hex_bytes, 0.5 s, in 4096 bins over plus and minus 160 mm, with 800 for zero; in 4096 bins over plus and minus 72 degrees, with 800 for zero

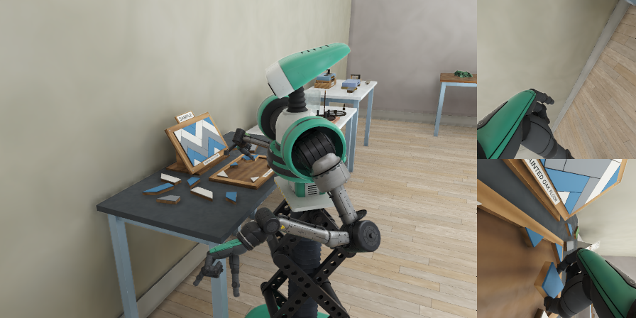R 45 699 1908, 57 78 25, -41 1 91, 28, tips 14 17 124, 15 76 125, 6 45 63, -10 43 56, -22 42 51. L -78 661 810, -25 76 -59, 92 0 -38, 72, tips 15 12 123, 15 -105 124, 6 -43 74, -10 -40 66, -22 -39 60. Base. Camera 773, -1 35 94, 100 3 0

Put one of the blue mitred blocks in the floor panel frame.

41D7FDB8085D806879DE3800800800800800800800800800800800800800800800800800800800800800414800800800800800800800800800800800800800800800800800800
